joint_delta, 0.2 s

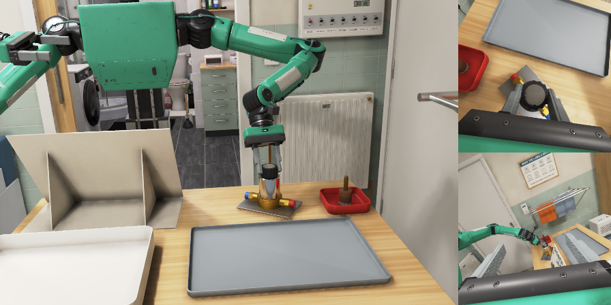R joints 41 38 -19 112 -66 60 -24, 557 -125 473, 13 99 -7, 96 -14 -22, 110. L joints 45 70 -66 113 -140 57 58, 581 406 117, 55 5 -83, 9 -100 0, 44. Torso joints 770. Base. Camera 1676 221 551, -94 6 -32, 8 100 -4

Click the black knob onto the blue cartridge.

R504498497495499501500500 L494491494487499495498490 T499
